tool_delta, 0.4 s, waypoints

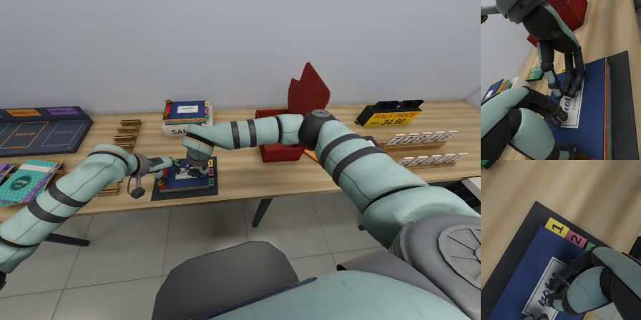R -162 492 292, -77 62 14, 61 78 -12, 5, tips 13 31 105, 18 48 105, 3 48 106. L -220 492 265, 0 100 0, -63 0 -78, 28, tips 8 -23 103, 18 -64 105, 3 -64 105. Base. Camera 544, 3 82 57, 100 -4 0

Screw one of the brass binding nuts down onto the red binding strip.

R501505505501500499514t501500499i500501500m499527505 L501522501500500501510t510510502i500501500m500501500 B500500500
